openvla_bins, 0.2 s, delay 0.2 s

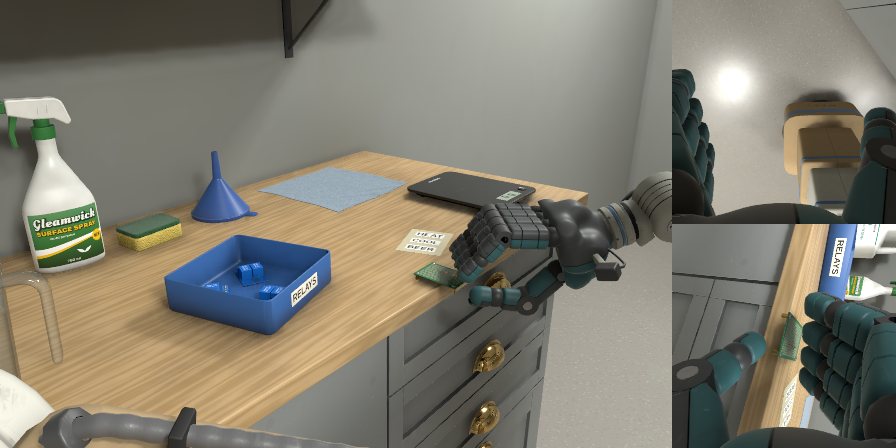R 203 72 816, -91 36 20, -41 -86 -30, 35, tips 0 -32 180, 43 29 184, 14 29 184, -14 29 184, -43 29 184. L -111 331 247, 3 93 36, -3 -36 93, 156, tips 0 97 180, 43 -93 183, 14 -93 183, -14 -93 183, -43 -93 183. Camera 382, -3 -93 -36

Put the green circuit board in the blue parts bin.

128 128 128 128 128 128 58 128 128 128 128 128 128 128 128 128 128 128 128 128 128 128 128 128 128 128 128 128 255 128 128 128 128 128 128 128 128 128 128 128 128 128 128 128
